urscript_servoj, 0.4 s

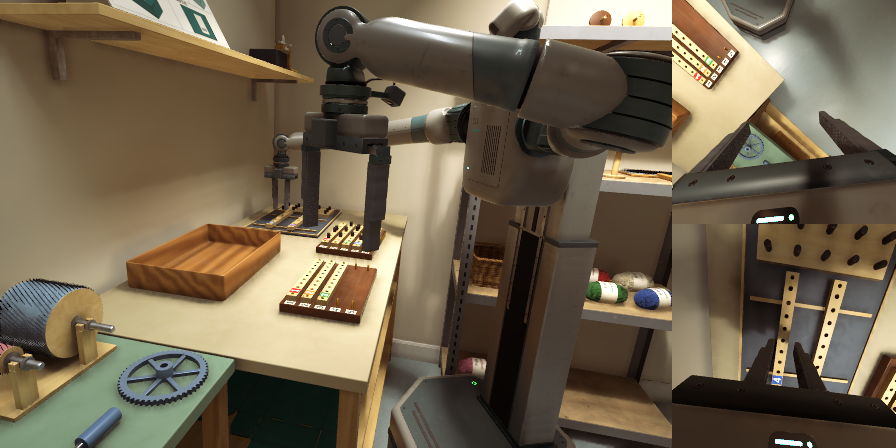R joints 71 58 -74 59 83 -85 -68, 649 -618 855, -1 1 -100, -92 38 1, 36. L joints 97 62 -85 92 -86 101 -119, 603 458 1066, 0 0 -100, -50 87 0, 128. Torso joints 712. Base. Camera 708 1022 1229, -17 -95 -26, -99 16 5
servoj([1.2403, 1.0166, -1.2976, 1.0310, 1.4401, -1.4762, -1.1806]) # right
rq_move(184) # right
servoj([1.7013, 1.0787, -1.4898, 1.6107, -1.4980, 1.7593, -2.0746]) # left
rq_move(0) # left
set_torso([0.712])
set_base([0.000, 0.000, 0.0000])

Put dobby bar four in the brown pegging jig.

servoj([1.2235, 1.0069, -1.2990, 1.0119, 1.4332, -1.4526, -1.1890]) # right
set_base([0.000, 0.000, -0.0003])
